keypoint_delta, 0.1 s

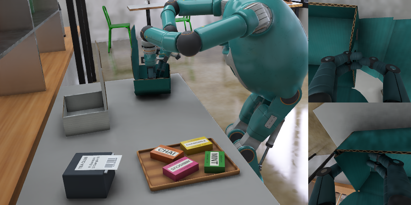R -10 507 1796, -29 92 28, -12 25 -96, 35, tips 0 -26 144, 12 28 146, -12 24 146. L -49 493 1558, -2 100 2, -2 2 -100, 0, tips 0 7 128, 12 -2 129, -12 -1 127. Base. Camera 550, -3 35 94, 100 8 0

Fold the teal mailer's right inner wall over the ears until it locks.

R497504505497507482501498507t500508498i500493499m500495499 L500514499503500495503501495t500499500i500499501m500498503 B500500500
